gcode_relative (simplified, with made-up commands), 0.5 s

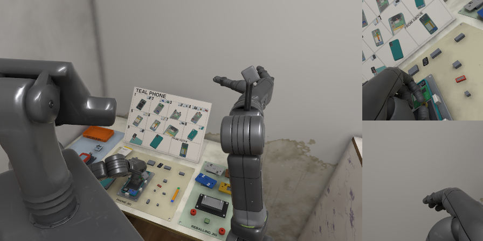R 458 32 591, 38 92 0, 92 -38 10, 96, tips 15 -12 123, 21 106 124, 4 106 125, -13 107 122, -28 104 102. L 351 354 31, 10 5 -99, -88 -46 -12, 0, tips 17 -36 106, 19 -57 108, 6 -44 68, -10 -42 60, -21 -40 54. Base. Camera -33 -291 814, 57 62 -54, 75 -66 5

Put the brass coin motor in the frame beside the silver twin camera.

T1 G91 G1 X-0.1 Y-0.3 Z0.1
T2 G91 G1 X1.8 Y38.4 Z-10.4 A0.9 B-1.6 C0.4 S0.2
T2 M100 (thumb) -0.2 -1.0 -0.9
T2 M100 (index) -0.4 1.0 0.1
T2 M100 (middle) 0.0 0.1 -1.2
